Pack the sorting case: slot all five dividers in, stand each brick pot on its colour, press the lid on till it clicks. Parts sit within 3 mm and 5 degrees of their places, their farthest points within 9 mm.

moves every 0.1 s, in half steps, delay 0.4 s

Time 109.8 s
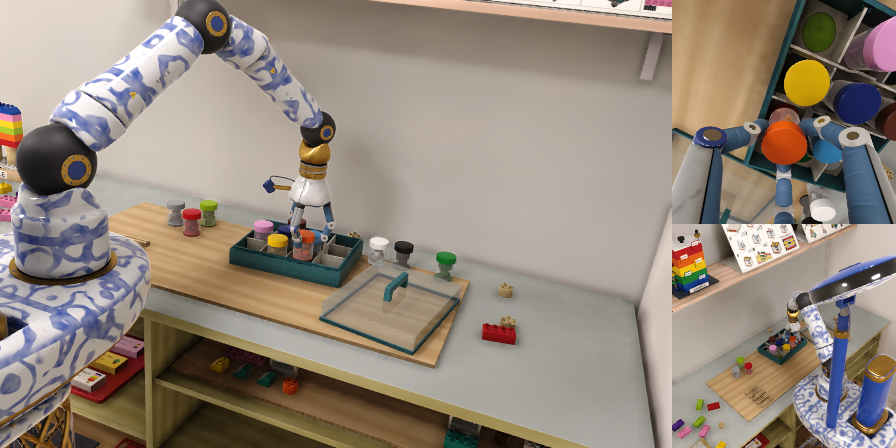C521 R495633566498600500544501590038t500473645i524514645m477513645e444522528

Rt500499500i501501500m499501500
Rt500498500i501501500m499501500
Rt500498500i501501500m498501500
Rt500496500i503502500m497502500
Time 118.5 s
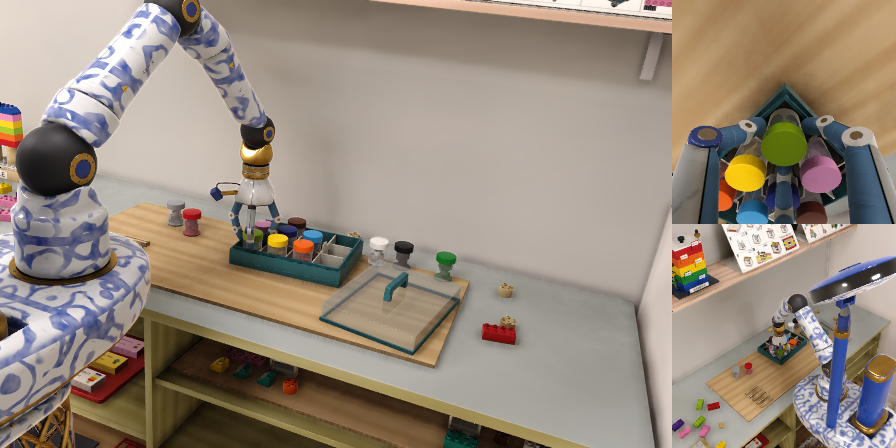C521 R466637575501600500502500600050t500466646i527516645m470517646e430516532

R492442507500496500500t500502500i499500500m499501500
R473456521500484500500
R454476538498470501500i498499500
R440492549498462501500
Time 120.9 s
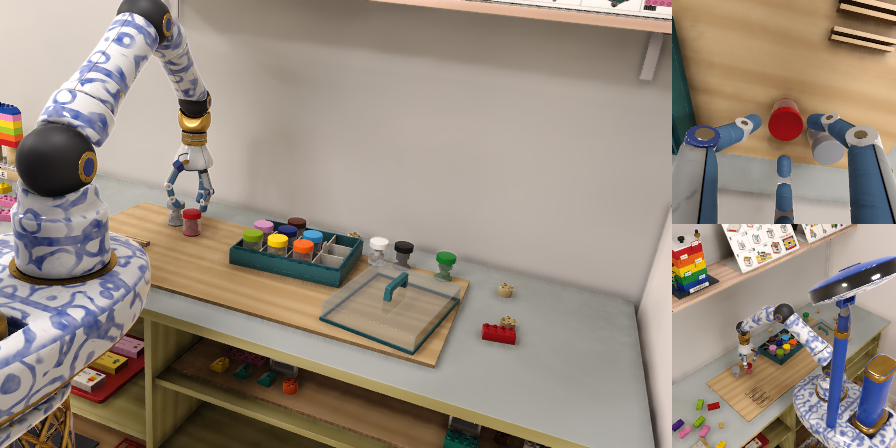C521 R424631609500600500425500566059t500463647i533519647m468519647e415522543

R497528499t500503499i497498499m503498499
R498514501t500510497i488493496m512493496
R500504500t500503500i497498500m503498500
Rt500507498i492495498m507496498
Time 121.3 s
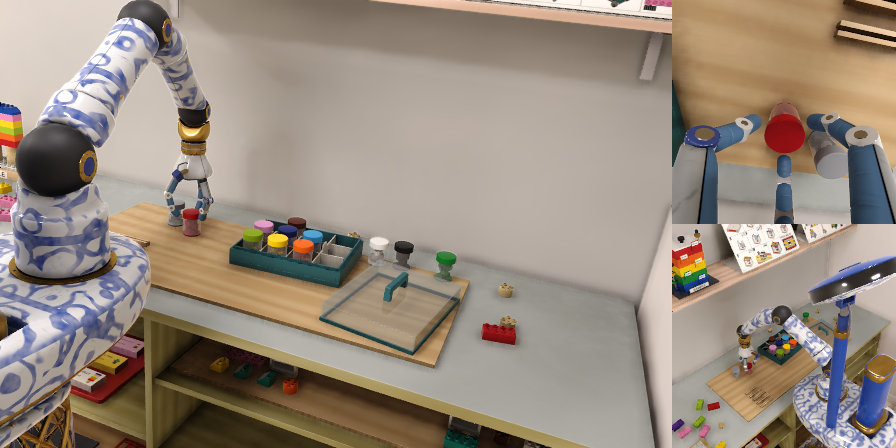C521 R424639609500600500425500566058t500463647i532519647m468519647e414526545

Rt500513496i485491495m514492495
Rt500523491i474485487m526485487
R500496500
R500482500
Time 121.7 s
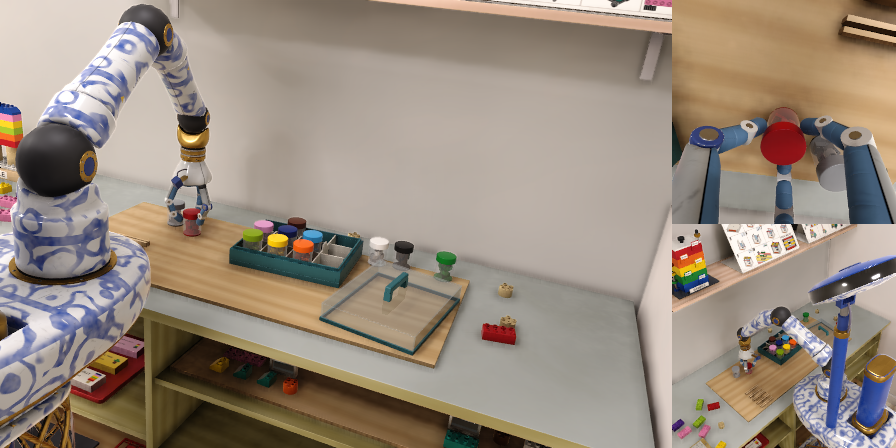C521 R423641609500600500425500566044t500470646i526515646m474515645e415527546

R500460500m523486488
R504432499t500519492
R509412495m522486488
R536416482
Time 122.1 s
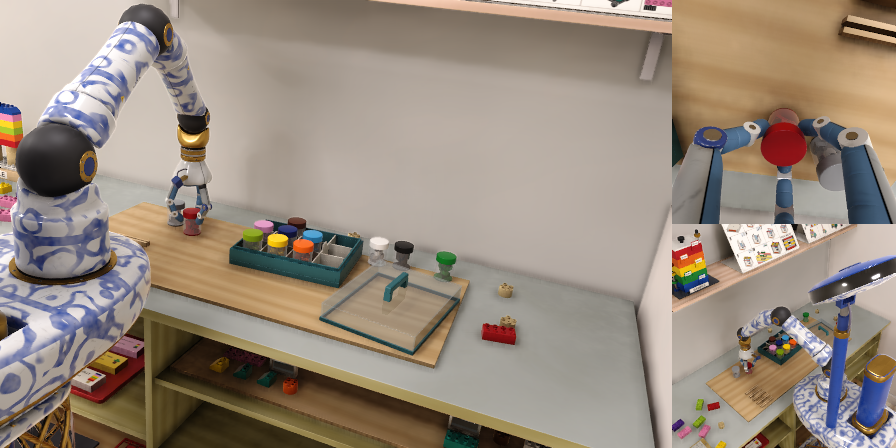C521 R423639609500600500425500566037t500473645i523514645m477514645e414526546

R566436465500498500500
R587466452
R596488447500498500500
R600500446500496500500
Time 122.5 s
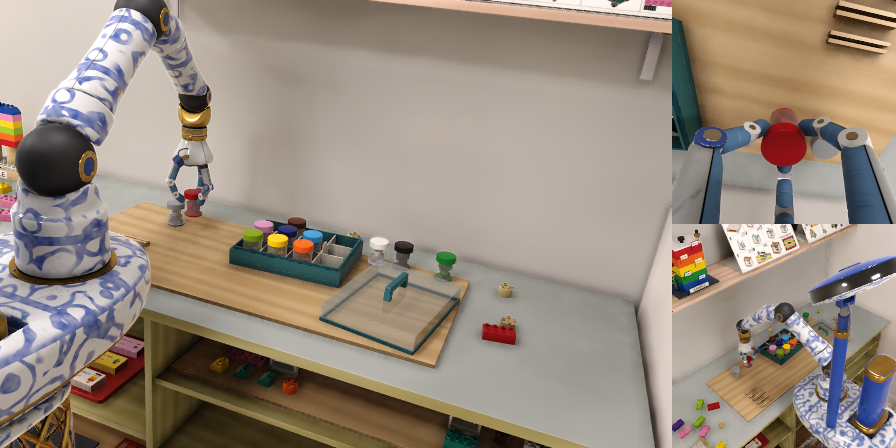C521 R426623607500600500425500566037t500473645i523514645m477514645e415518539

R602502445
R599502444498498501500
R599500444498496501500
R600500446
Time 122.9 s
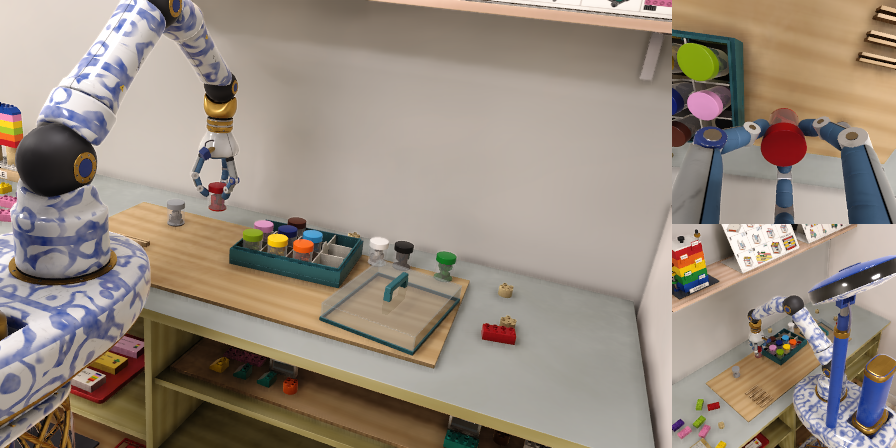C521 R446619597500600501423500564037t500473645i523514645m477514645e424512531

R600500446499498498500
R600502446499498498500e539508479
R600502446500496500500e541510478
R600502446
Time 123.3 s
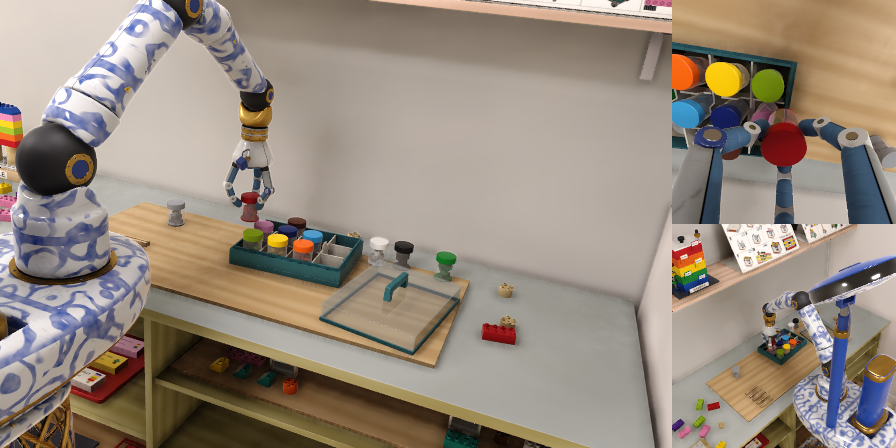C521 R467619585499600500422500562037t500473645i523514645m477514645e435512526

R600500446500498500500
R594500448499498498500
R587500452
R570500462501498497500
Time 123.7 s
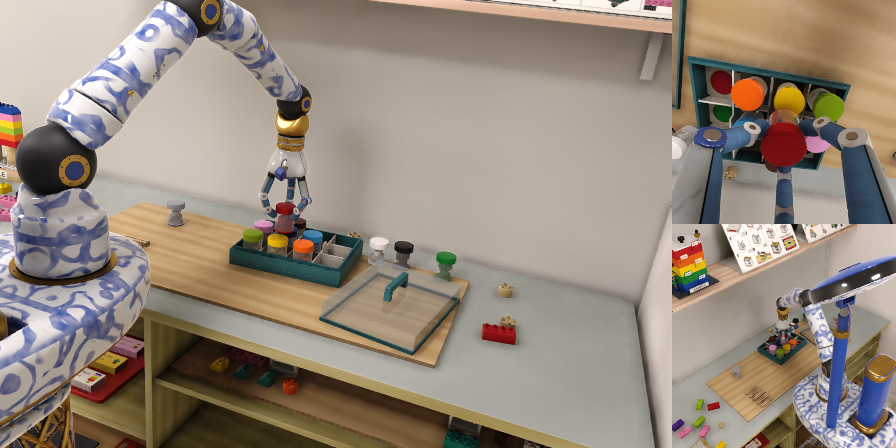C521 R489620573499600500421500561037t500473645i523514645m477514645e444514521

R550502473
R525500487500498500500
R507500496
hold
